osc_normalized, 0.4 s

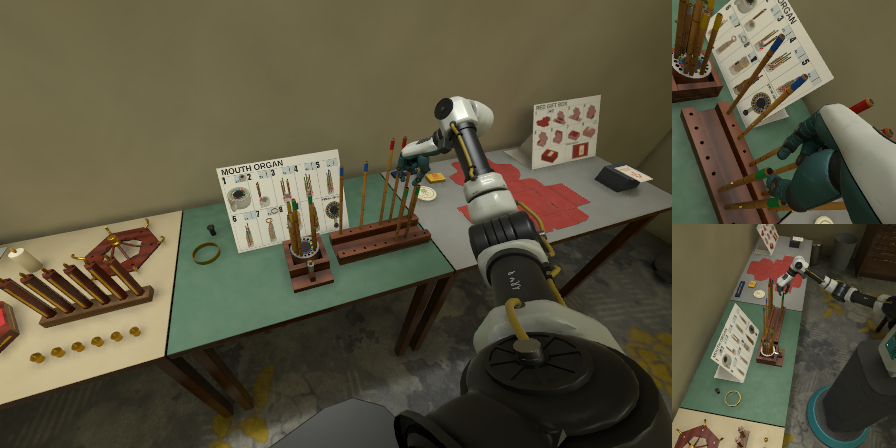R 505 -574 303, 0 1 -100, 92 39 0, 9, tips 15 30 124, 15 65 126, 6 43 74, -10 40 66, -21 39 60. Base. Head -32 44. Camera 61 -51 762, 61 -38 -70, -53 -85 0

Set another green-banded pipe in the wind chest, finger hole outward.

[-0.003, -0.010, -0.016, 0.000, 0.000, 0.009, 0.81, 0.000, 0.000, 0.000, 0.000, 0.000, 0.000, 0.000, 0.000, 0.000, 0.000, 0.000, 0.000, 0.000, 0.000, 0.000, 0.000, 0.000, 0.000, 0.000, 0.000]
